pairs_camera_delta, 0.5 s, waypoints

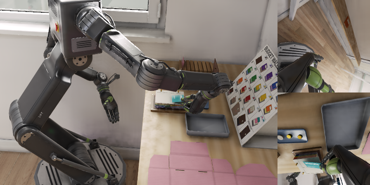R 194 39 1461, -67 -13 73, 2 98 19, 0, tips 15 40 124, 17 51 125, 7 45 63, -10 43 55, -22 42 51. L -146 106 1794, 1 57 -82, -51 -70 -50, 96, tips 15 12 123, 21 -106 124, 4 -106 125, -13 -107 122, -28 -104 102. Base. Camera 1616, 3 -86 -51

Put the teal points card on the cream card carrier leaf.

R: position x=-1 y=+13 z=+13 rotation rx=-7.4 ry=+4.9 rz=-7.7 thumb thumb_x=+2 thumb_y=+10 thumb_z=-3 index index_x=+2 index_y=-8 index_z=-2 middle middle_x=+0 middle_y=-1 middle_z=+1 ring ring_x=+0 ring_y=+0 ring_z=+0 little little_x=+1 little_y=-1 little_z=+0 | L: position x=+0 y=+0 z=+0 rotation rx=+0.0 ry=+0.4 rz=-0.2 | base forward=+1 left=+0 turn_left=+0.0
